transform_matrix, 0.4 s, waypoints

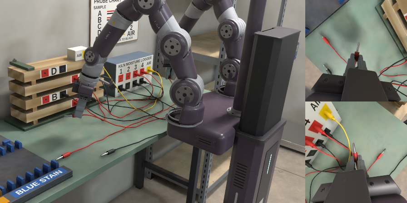R 423 -252 112, 27 -25 -93, -67 -74 1, 12. L 403 359 103, 18 18 -97, 69 -73 0, 12. Base. Camera -514 1204 651, 53 -76 -37, -80 -60 7
right matrix: 0.691 -0.669 0.274 0.423 -0.619 -0.743 -0.255 -0.252 0.374 0.006 -0.927 0.112; gripper: 0.012
left matrix: 0.703 0.687 0.184 0.403 0.663 -0.727 0.180 0.359 0.257 -0.005 -0.966 0.103; gripper: 0.012
base: 0.000 0.000 0.000

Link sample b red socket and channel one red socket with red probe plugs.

right matrix: 0.889 -0.288 0.355 0.466 -0.267 -0.958 -0.108 -0.160 0.371 0.001 -0.929 0.123; gripper: 0.000
left matrix: 0.903 0.310 0.296 0.458 0.296 -0.951 0.095 0.357 0.311 0.002 -0.950 0.117; gripper: 0.000
